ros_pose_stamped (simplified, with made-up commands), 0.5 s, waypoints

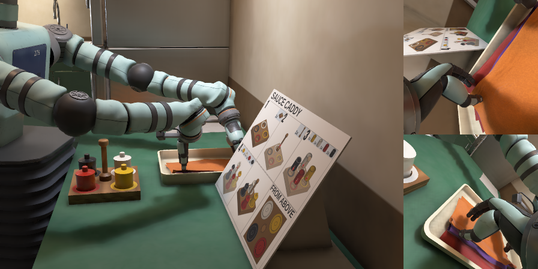R 544 -9 43, -2 8 -100, -22 97 8, 34, tips 13 16 104, 18 63 106, 3 63 105. L 703 39 42, 27 3 -96, -36 93 -7, 31, tips 13 -17 104, 18 -62 105, 4 -61 105. Base. Camera 733 -1150 483, -11 95 -29, 99 12 1
right_pose: {position: {x: 0.5442, y: -0.0088, z: 0.0428}, orientation: {x: 0.110, y: -0.993, z: -0.040, w: 0.006}}
right_gripper: {position: 0.0338}
right_thumb: {thumb_x: 0.0126, thumb_y: 0.0164, thumb_z: 0.1043}
right_index: {index_x: 0.0177, index_y: 0.0626, index_z: 0.1057}
right_middle: {middle_x: 0.0032, middle_y: 0.0629, middle_z: 0.1049}
left_pose: {position: {x: 0.7029, y: 0.0390, z: 0.0419}, orientation: {x: -0.186, y: 0.973, z: -0.012, w: 0.137}}
left_gripper: {position: 0.0314}
left_thumb: {thumb_x: 0.0127, thumb_y: -0.0172, thumb_z: 0.1044}
left_index: {index_x: 0.0180, index_y: -0.0618, index_z: 0.1052}
left_middle: {middle_x: 0.0038, middle_y: -0.0606, middle_z: 0.1048}
base: {forward: 0.0000, left: 0.0000, turn_left: 0.000}

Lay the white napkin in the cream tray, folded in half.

right_pose: {position: {x: 0.5447, y: -0.0128, z: 0.0548}, orientation: {x: 0.110, y: -0.993, z: -0.039, w: 0.007}}
right_gripper: {position: 0.0361}
right_thumb: {thumb_x: 0.0126, thumb_y: 0.0149, thumb_z: 0.1045}
right_index: {index_x: 0.0176, index_y: 0.0636, index_z: 0.1057}
right_middle: {middle_x: 0.0032, middle_y: 0.0631, middle_z: 0.1052}
left_pose: {position: {x: 0.7034, y: 0.0350, z: 0.0539}, orientation: {x: -0.186, y: 0.973, z: -0.012, w: 0.137}}
left_gripper: {position: 0.0346}
left_thumb: {thumb_x: 0.0125, thumb_y: -0.0161, thumb_z: 0.1040}
left_index: {index_x: 0.0179, index_y: -0.0623, index_z: 0.1051}
left_middle: {middle_x: 0.0041, middle_y: -0.0626, middle_z: 0.1045}
base: {forward: 0.0001, left: -0.0003, turn_left: 0.000}
